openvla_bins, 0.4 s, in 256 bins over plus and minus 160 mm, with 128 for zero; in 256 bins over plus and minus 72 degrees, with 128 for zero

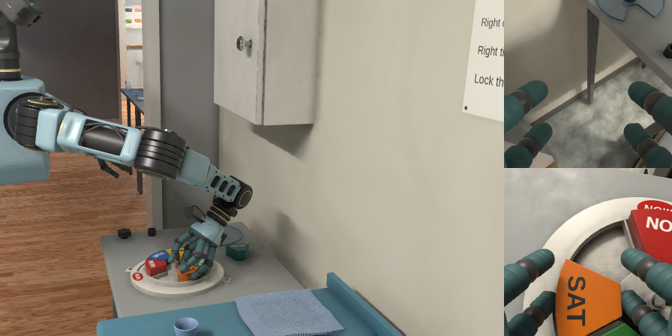R -167 240 1369, -56 81 -16, -55 -22 81, 48, tips 19 -32 131, 19 32 131, -19 32 131, -19 -32 131. L -423 0 1858, 72 69 -3, -27 24 -93, 58, tips 19 37 131, 19 -37 131, -19 -37 131, -19 37 131. Base. Camera 1490, 3 -97 -26

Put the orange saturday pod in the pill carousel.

128 128 128 128 128 128 134 128 124 128 128 133 128 128 135 128 128 121 128 128 128 128 128 128 128 132 128 128 128 128 128 128 128 128 128 128 128 128 128 128 128
